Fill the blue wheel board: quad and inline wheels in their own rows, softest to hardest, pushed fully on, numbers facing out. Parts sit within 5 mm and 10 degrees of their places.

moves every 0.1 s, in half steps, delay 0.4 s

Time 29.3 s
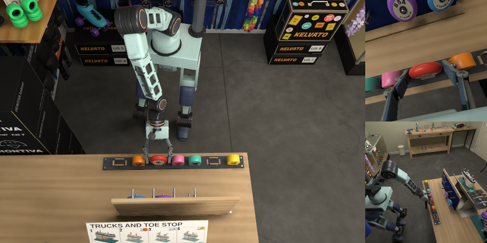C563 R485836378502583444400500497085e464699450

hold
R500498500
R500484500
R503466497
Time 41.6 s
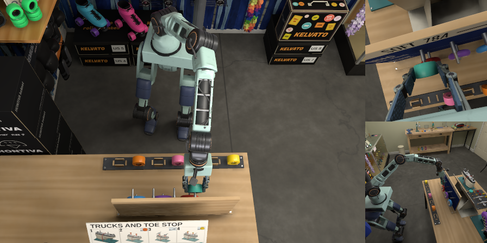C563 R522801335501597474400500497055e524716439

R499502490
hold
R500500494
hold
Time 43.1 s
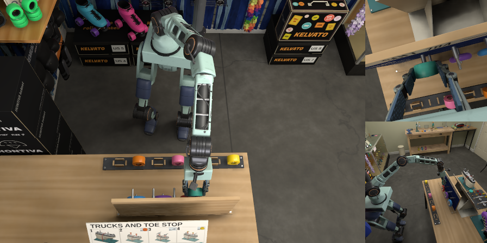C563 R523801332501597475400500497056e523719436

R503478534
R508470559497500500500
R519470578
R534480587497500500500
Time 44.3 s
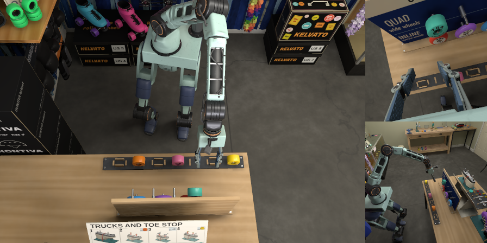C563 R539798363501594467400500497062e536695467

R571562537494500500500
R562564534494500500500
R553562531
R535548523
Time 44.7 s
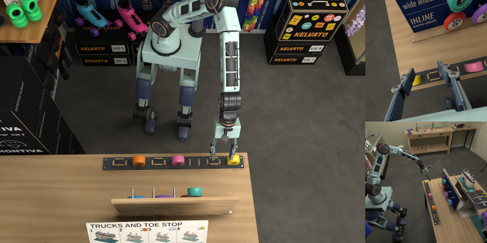C563 R556808373501592461400500497062e545698475

R519532513
hold
hold
hold
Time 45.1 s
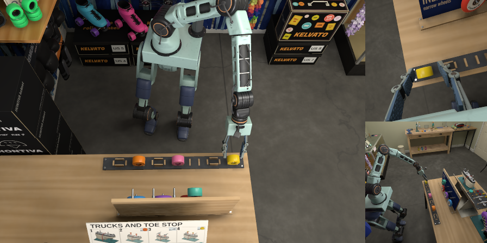C563 R569822380501591458400499497062e554705478

R500500500
hold
hold
R500514497
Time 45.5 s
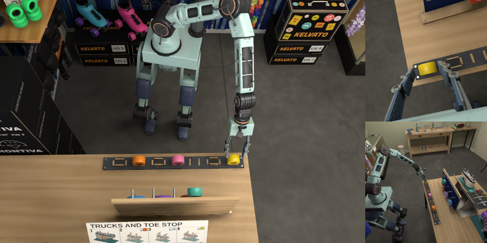C563 R570824381501591458400500497062e555705477

R499528496
R499544496
R499552496
R500546497
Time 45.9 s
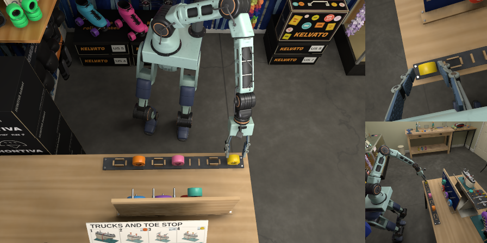C563 R570825381501591458400500497062e555706477

R500532500
R501516502
hold
R500500500
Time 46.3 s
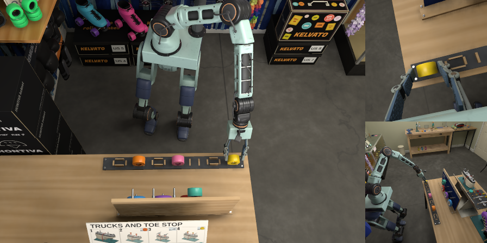C563 R570835380501591458400499497062e557711472

R500500500499500498481
hold
hold
R500500500
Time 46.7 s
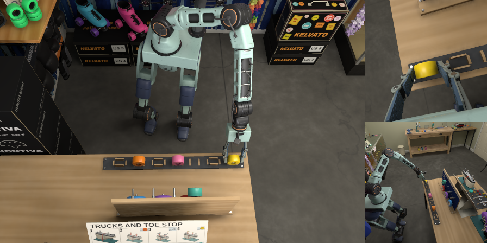C563 R570838380501591458400500497062e557712471

hold
hold
R500496500
R499482498
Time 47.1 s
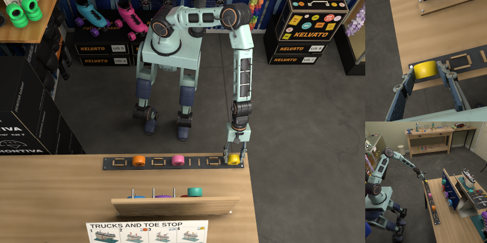C563 R570838380501590457400500497056e557712471

R493466495
R472450482e484476506
R449440467e468468493
R431444459503500500500e451464476
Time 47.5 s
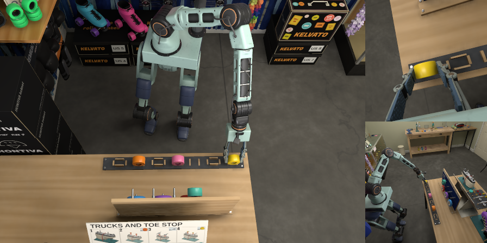C563 R570837380501591458400500497055e556711472

R419450456504502502500e444466468
R414458460504500502500e443470467
R411460463506500500500e443472470
R408462465506500500500e444478471
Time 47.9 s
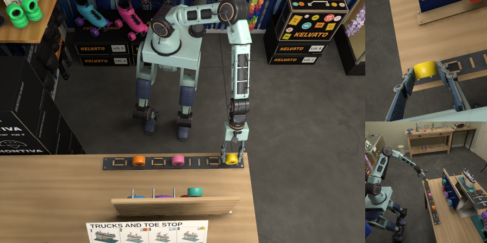C563 R562826375502591458400500497055e549704470

R406464467506500500500e447482471
R406468469507500502500
R406468469507502502500
R406470469508502501500
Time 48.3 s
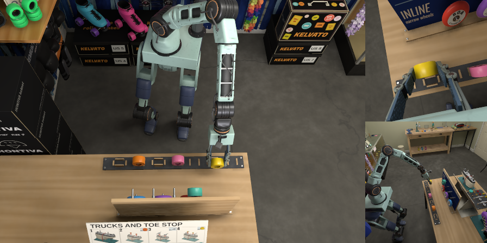C563 R543817367501592462400500497055e536698463

R406470469507500499500
R403470469506500500500
R405472471506500500500
R404472466506500500500
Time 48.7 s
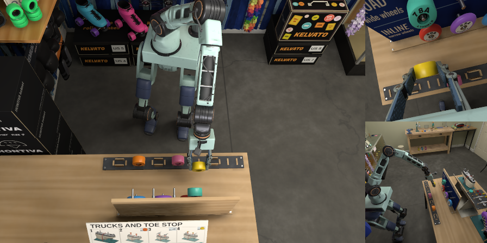C563 R522810360500594467400500498055e525696457

R405476462504500502500
R413480459e462526461
R426484455501500502500e466532460
R454492458e473532465
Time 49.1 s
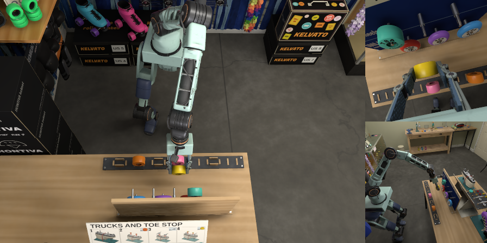C563 R502803354501596472400500497055e514697450

R478500464e485528473
R496502480
hold
hold
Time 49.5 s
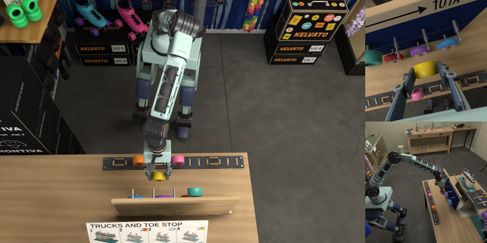C563 R484799345500597474400500497055e506704442

hold
hold
R499500496
R499500490
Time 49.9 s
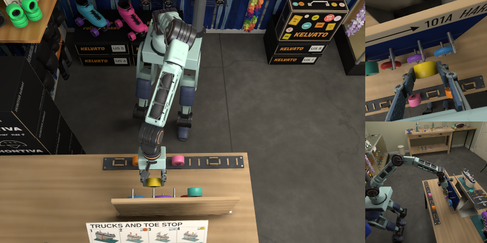C563 R482799341500597474400499497055e506706440

R501502489502500499500
R499500490
R499500490
R499502490
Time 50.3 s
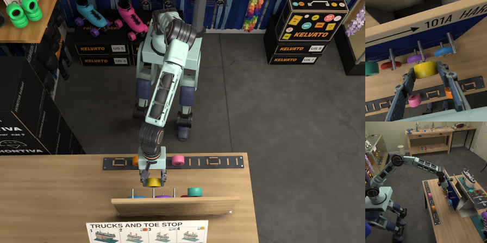C563 R482799340500597474400499497055e505707439

R501502489
R501502489
R501500489
R501502489
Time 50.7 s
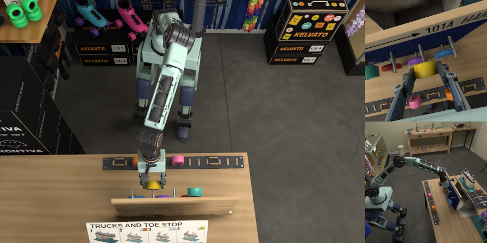C563 R482800338501597474400500497055e504709438

R501502489
R499502490
R499502490
R499502490
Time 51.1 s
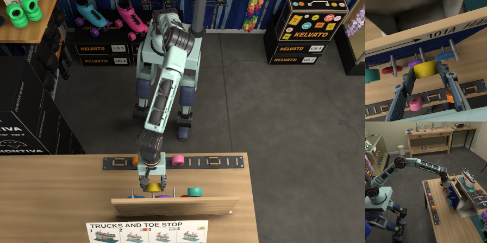C563 R482800335501597475400500497055e504711436

R499502490
R501502489
R501502489
R501502492
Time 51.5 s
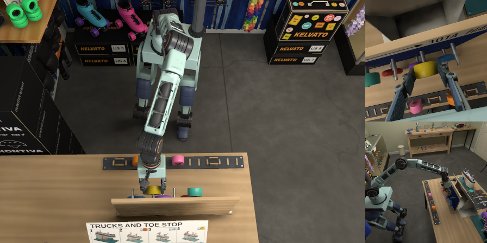C563 R482801333501597475400500497055e503714434

R500500494
hold
hold
R500500500500500500500
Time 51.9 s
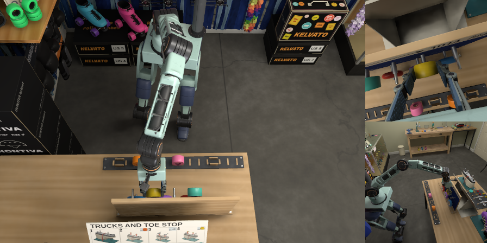C563 R483801331501597475400500497055e502716433

hold
hold
hold
R502502499500500500510
R502502499500500500507
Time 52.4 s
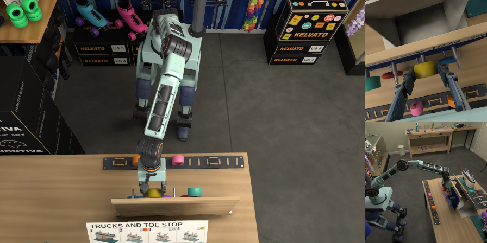C563 R483801331501597475400500497055e502716433

hold
hold
R498498501
R498492513
R496482527497500500500
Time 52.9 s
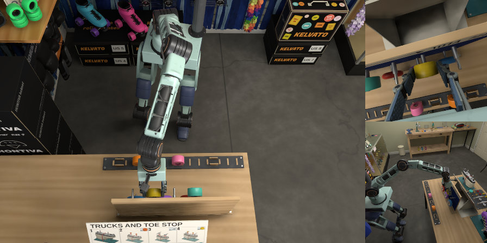C563 R483801331501597475400500497062e502716432

R495472554
R490470579497500500500
R481482595496500501500
R473502601494500500500
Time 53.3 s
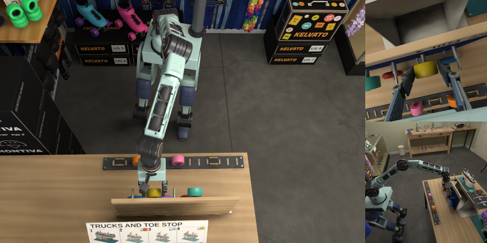C563 R482800333501597475400500497062e503712435

R465528595492500499500
R457548586490500501500
R455566574490500501500
R455576564490500498500e451488510
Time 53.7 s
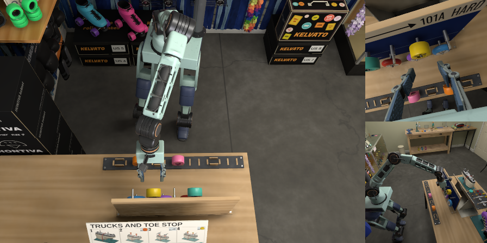C563 R479796350501596470400500497062e504694450

R458580556492500499500e438500498
R460580549493500501500e423506492
R470568539
R481548527
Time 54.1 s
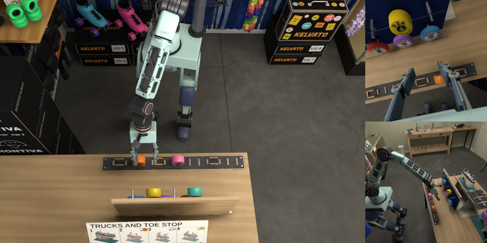C563 R471807368501593462400500497062e495687458

R493524514
hold
R500500500
hold
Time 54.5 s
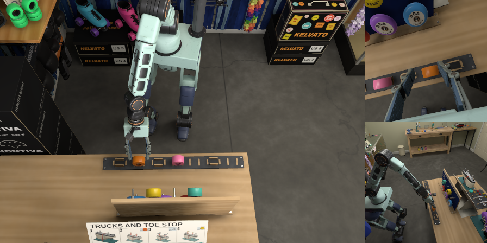C563 R463823377501591458400500497062e480689456

hold
hold
R500514497499500498500
R500530494
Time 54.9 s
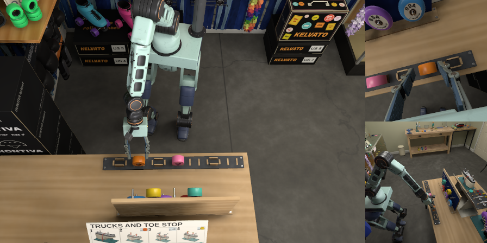C563 R463825379501591458400500497062e479689456

R499544496
R500550497
R499544498
R499532498
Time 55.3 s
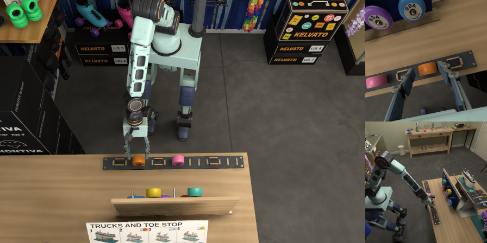C563 R463827378501591458400500497062e475691455

R502516499
hold
hold
R500500500500500500481
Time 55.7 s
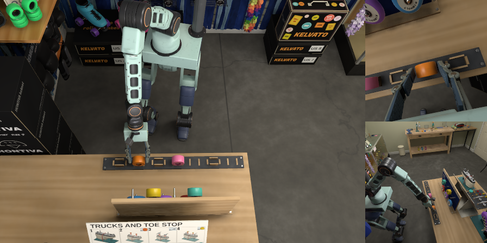C563 R463836378501591458400500497062e464698451

R500500500
hold
hold
hold
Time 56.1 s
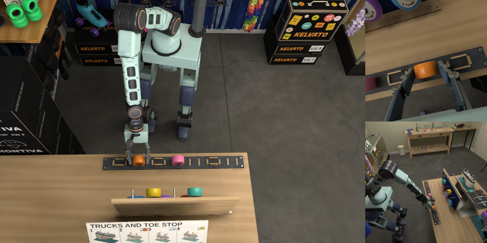C563 R463838378502591458400500497062e463698451

hold
R500496500
R500484500
R503468497
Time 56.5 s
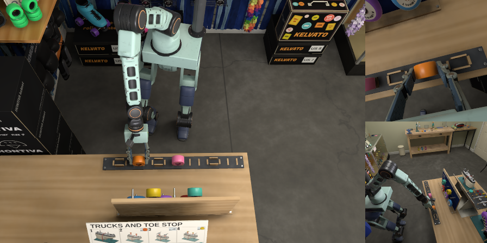C563 R463838378501591458400500497055e463698451

R514450483
R528436466501500502500
R544432453504500502500
R554434449507500502500
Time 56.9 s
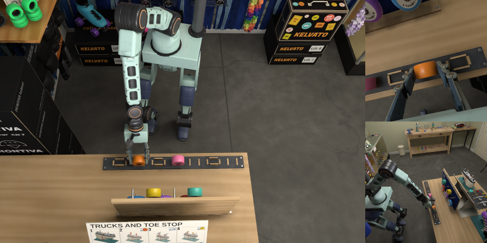C563 R463836377502591458400500497055e465697452

R561440451510502502500
R566444455510502502500
R571446453510500502500
R572448455510500499500
